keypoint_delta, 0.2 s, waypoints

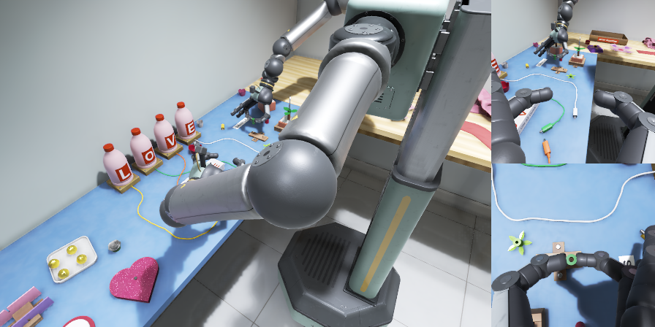R 1 641 1008, -40 78 -48, -80 -4 60, 6, tips 0 -15 128, 23 89 140, 0 9 130, -23 88 140. L -74 499 608, 39 14 91, 92 0 -40, 46, tips 0 33 129, 23 -96 135, 0 -31 131, -23 -103 129. Base. Camera 1492, -3 65 76, 100 4 0

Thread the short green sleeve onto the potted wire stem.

R520461507510501497518502486t500504499i500496502m500494496r500493504 L500499500505501498496501502t500500500i500496496m500500500r500500500 B500500500
